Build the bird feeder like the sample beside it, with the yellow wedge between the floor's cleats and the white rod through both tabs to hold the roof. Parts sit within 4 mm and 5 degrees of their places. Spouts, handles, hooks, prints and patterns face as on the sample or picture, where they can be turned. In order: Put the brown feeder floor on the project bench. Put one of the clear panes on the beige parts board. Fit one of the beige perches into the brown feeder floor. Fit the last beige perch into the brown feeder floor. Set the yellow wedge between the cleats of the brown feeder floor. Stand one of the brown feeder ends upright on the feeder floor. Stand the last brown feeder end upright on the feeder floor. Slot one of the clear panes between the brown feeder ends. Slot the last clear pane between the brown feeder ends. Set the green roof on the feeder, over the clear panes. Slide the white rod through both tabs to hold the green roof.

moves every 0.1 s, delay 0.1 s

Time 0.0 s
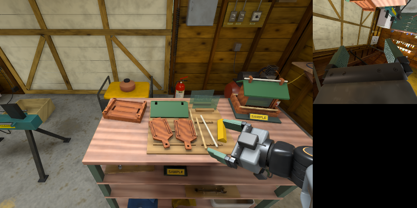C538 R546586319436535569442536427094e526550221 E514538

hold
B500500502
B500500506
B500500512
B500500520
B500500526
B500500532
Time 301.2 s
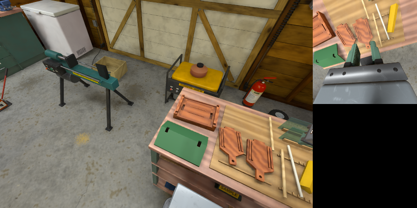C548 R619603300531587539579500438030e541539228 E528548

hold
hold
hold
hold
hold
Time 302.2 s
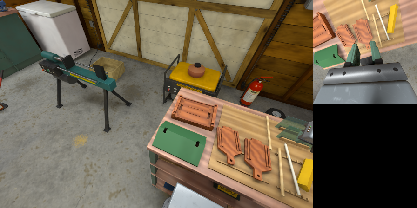C548 R617602304530587540581500441030e541539230 E526548

E392500
E382500
E390500
E415500
hold
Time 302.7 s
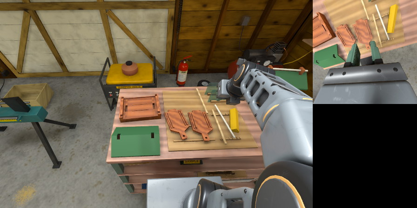C548 R562602353504587550600500491030e536539250 E495548

hold
hold
hold
hold
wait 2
R500503505500500500496
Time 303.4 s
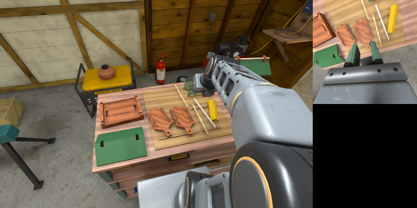C548 R546602360498587550600500503030e533539255 E488548

R500506512
R500512524500498500500
R500517533500496500500
R500521542501494500500
R500523547501494500500
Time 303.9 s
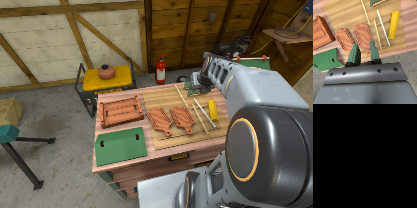C548 R546608371496587550600500507026e535538265 E488548

R500524549501494500500
R500525550501493500500
R500524550501493500500
R500524549501494500500
R500522545501494501500
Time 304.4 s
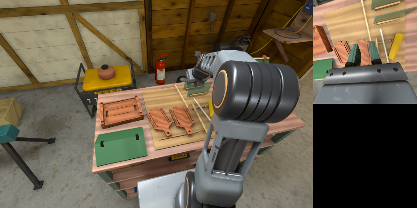C548 R546621397490586549598500519026e539542294 E488548

R500519539501494501500
R500513528
R500508517
R500503508501499499500
hold
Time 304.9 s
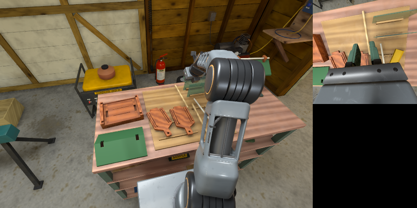C548 R546628412486586549597501526026e542551311 E488548

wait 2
R500501500
R500506500e500506500
R500514500e500514500
R500521500e500520500
R500526500e500522501
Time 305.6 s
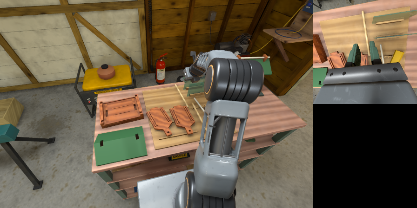C548 R546629413487586550596500526026e542552312 E488548

R500525500e500522501
R500523500e500522500
R500520500e500521499
R500520499e500521499
R500521500e500521500
